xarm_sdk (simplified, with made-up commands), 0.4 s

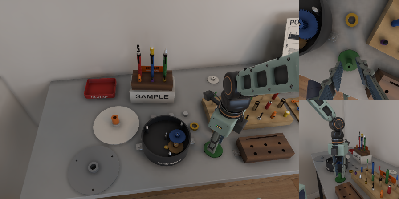R 276 -185 46, 1 0 -100, 2 -100 0, 36. Base. Camera 183 225 695, 45 -47 -76, -73 -68 -2
arm.set_servo_cartesian([276.2, -185.2, 45.9, 180.0, -0.3, 0.9])
arm.set_gripper_position(220)
base.move(0.0, 0.0, 0.0)

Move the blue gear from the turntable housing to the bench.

arm.set_servo_cartesian([276.8, -184.5, 61.6, 179.9, -0.3, 0.9])
